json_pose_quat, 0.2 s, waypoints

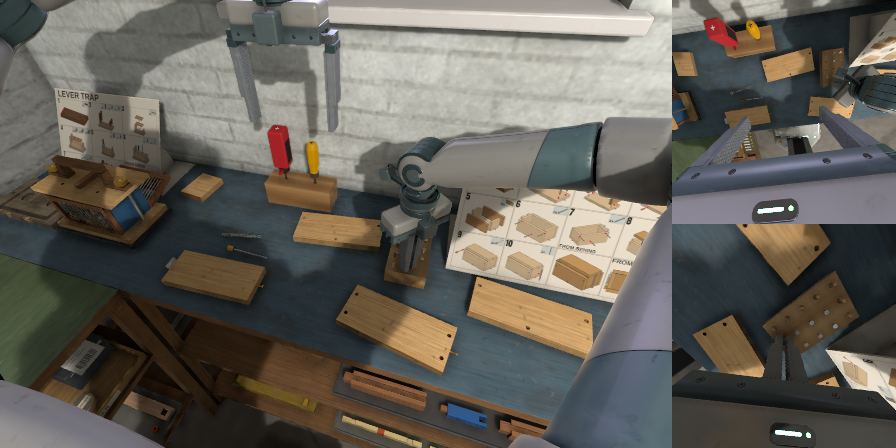R 597 -162 59, 0 0 -100, 70 -71 0, 6. L 592 61 377, 0 0 -100, 0 -100 0, 128. Base. Camera 123 -168 636, 67 23 -70, 29 -96 -4
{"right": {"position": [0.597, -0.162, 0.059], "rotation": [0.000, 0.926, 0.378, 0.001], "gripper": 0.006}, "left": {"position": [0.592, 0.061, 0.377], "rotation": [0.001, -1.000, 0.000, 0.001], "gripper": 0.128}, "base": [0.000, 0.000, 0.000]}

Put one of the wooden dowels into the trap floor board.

{"right": {"position": [0.595, -0.160, 0.086], "rotation": [0.000, 0.926, 0.378, 0.002], "gripper": 0.000}, "left": {"position": [0.591, 0.061, 0.377]}}
